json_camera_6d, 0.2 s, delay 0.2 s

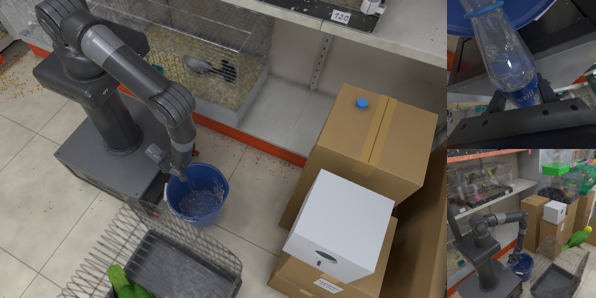R -277 51 1408, -50 5 86, -60 70 -39, 57. Camera 1579, -2 -50 -86
{"arm": {"position": [-0.277, 0.051, 1.408], "rotation": [0.621, 0.714, 0.322, -0.602, 0.698, -0.388], "gripper": 0.057}}

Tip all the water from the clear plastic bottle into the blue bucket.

{"arm": {"position": [-0.269, 0.051, 1.397], "rotation": [0.539, 0.714, 0.446, -0.602, 0.697, -0.389], "gripper": 0.051}}
